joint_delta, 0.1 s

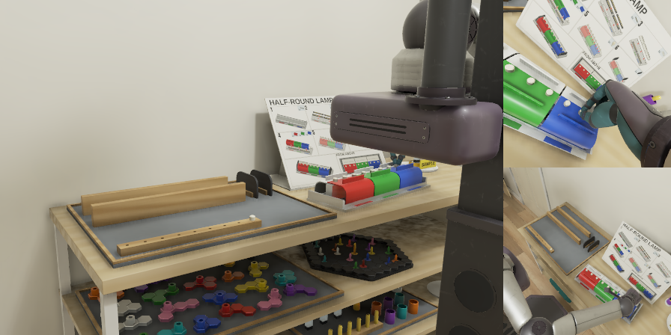R joints 91 91 67 72 -56 36 -44, 471 -437 83, 1 0 -100, 99 11 1, 0, tips 15 41 124, 17 51 126, 7 44 69, -10 40 62, -21 40 56. Torso joints 772. Base. Camera -440 708 369, 81 -54 -22, -55 -83 1

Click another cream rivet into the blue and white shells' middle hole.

R501511495496492501497500t500509497i501489496m500500498r500501498l500500498 T498 B500500500
